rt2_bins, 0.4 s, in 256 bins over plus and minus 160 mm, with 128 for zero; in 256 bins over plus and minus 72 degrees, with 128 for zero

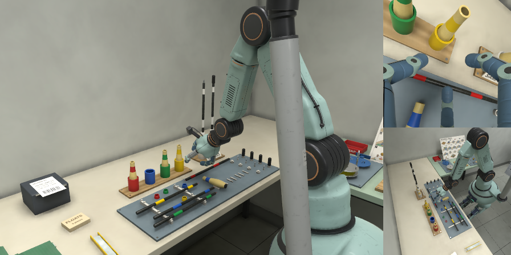R 462 -64 79, 71 -10 -70, -7 -100 6, 58, tips 0 -37 147, 32 18 146, -32 19 147. Base. Camera -342 762 603, 67 -67 -33, -71 -71 1

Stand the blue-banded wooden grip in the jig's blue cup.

0 98 126 124 131 172 130 150 128 128 128 128 128 128 128 128 128 128 128 128
